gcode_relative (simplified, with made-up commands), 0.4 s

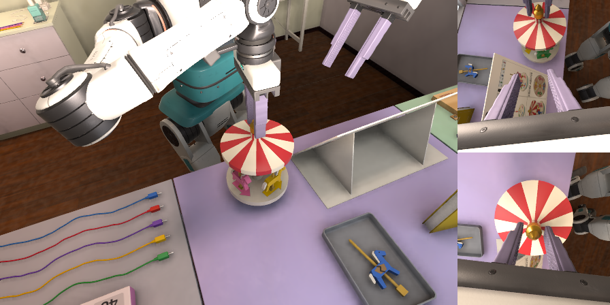R 365 -172 235, 0 0 -100, -86 52 0, 40. L 442 26 312, -11 -53 -84, -98 21 0, 52. Base. Camera 643 -498 629, -51 43 -75, 72 69 -9

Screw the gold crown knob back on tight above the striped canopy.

T1 G91 G1 X0.0 Y0.0 Z0.0 A0.0 B0.0 C0.4 S0.0
